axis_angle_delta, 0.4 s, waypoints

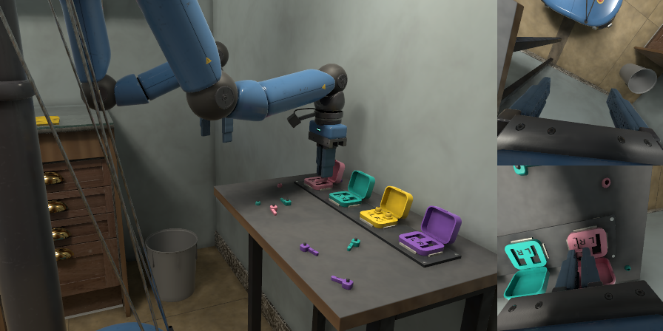R 551 -172 48, 0 0 -100, 13 99 0, 11. L 400 136 95, 0 0 -100, -19 98 0, 94. Base. Camera -99 -914 358, 48 83 -29, 87 -50 1

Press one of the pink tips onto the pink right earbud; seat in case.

right position: 0.4 0.0 -0.3; rotation: 0.73 -0.68 0.09 0.1; gripper: 0.0
left position: -0.1 0.0 0.0
base: 0.0 0.0 0.0
